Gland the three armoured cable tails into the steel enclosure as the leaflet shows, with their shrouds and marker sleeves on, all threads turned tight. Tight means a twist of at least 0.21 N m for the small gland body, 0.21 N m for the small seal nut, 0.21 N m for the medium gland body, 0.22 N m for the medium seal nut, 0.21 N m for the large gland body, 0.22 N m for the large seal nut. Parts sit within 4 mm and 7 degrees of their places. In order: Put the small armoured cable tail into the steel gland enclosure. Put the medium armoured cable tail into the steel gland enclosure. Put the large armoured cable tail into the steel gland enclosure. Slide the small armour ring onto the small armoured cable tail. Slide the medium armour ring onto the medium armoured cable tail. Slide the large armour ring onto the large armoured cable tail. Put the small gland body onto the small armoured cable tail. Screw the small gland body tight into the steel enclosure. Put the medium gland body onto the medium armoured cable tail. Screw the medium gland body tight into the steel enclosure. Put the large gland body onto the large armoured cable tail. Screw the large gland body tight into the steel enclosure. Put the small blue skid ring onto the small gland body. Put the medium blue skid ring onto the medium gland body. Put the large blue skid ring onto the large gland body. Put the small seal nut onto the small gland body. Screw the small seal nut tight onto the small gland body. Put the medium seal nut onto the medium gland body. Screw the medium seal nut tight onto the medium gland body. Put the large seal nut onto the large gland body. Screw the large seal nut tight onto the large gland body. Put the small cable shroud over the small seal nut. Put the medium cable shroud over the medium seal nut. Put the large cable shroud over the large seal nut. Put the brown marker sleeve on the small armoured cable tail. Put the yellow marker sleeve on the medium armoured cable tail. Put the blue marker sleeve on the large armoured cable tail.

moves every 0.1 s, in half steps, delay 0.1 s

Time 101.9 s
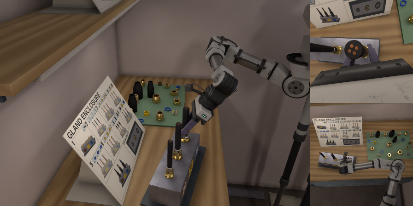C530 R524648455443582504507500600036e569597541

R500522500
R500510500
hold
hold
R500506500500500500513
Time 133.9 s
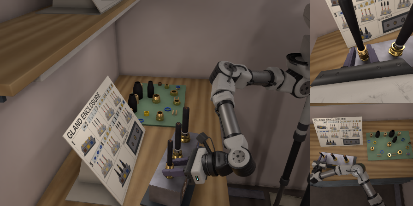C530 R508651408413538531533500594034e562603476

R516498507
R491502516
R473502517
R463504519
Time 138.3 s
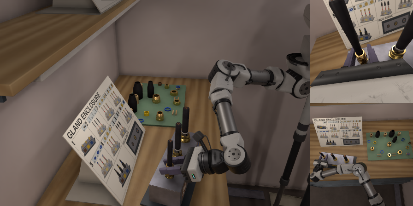C530 R503651411413538530532500595033e562602478

R472504503
R486502488
R509500482
R528498485
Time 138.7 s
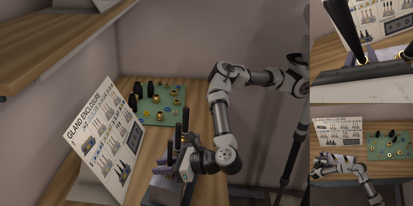C530 R499652411413538531533500594033e561604478

R537496481
R537496481
R539494481
R538494483
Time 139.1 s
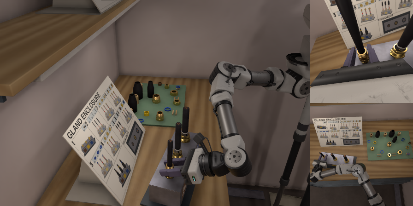C530 R506652408413538531533500594033e562603476

R528496497
R516500509
R493502516
R472504515
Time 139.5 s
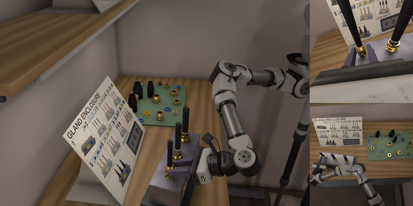C530 R510651408413538530533500595033e562602476

R464506517
R463506519
R463506519
R464506517
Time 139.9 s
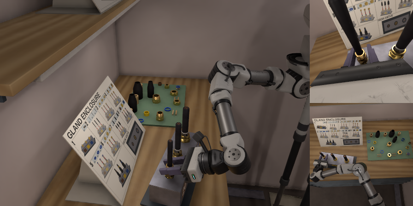C530 R503652411413539530532500595033e561603478

R472504503
R486502488
R509500482
R528496485
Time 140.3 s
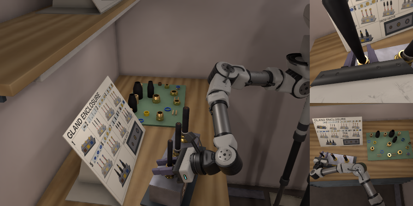C530 R499652411413538531533500594033e561604478

R537496481
R537494481
R538494483
R536494483
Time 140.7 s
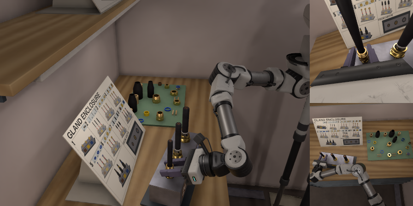C530 R506652408413538531533500594033e562604476

R526496497
R516500509e500488510
R493502516
R474504515
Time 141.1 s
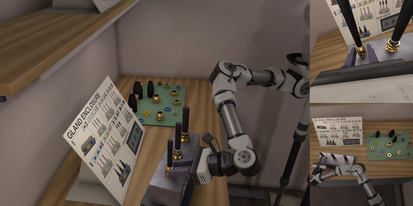C530 R510651408413538530532500595033e562602476

R462504517
R461506517
R461506519
R464506515
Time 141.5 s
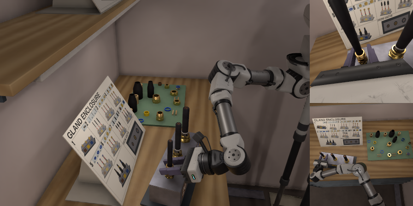C530 R504652410413538530533500595033e562603478

R470504503
R484502491
R509498482
R527496483
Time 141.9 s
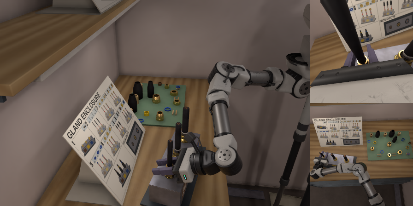C530 R499653411413539531533500594033e561604478

R537494481
R537494481
R541498480
R545500480
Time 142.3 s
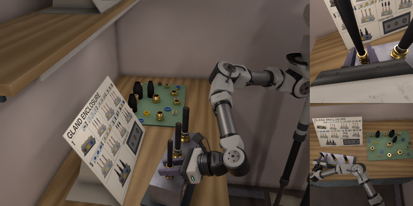C530 R505651409413538531533500594033e562603476

R533498494
R518500509
R495502515
R473504517
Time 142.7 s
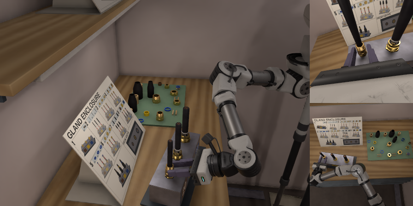C530 R511651408413538530532500595033e562603476

R463504519
R461506519
R459506520
R461506517
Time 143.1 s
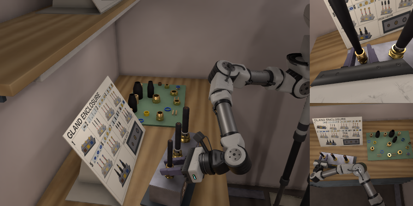C530 R504652410413539530532500595033e561603478

R470506505
R484502491
R507498482
R527496483
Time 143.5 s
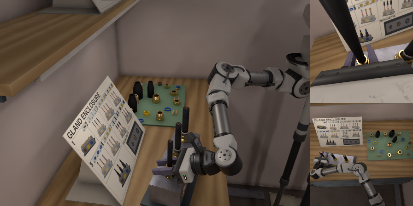C530 R499653411413539531533500594033e561604478

R537494481
R539494481
R543498480
R541498480
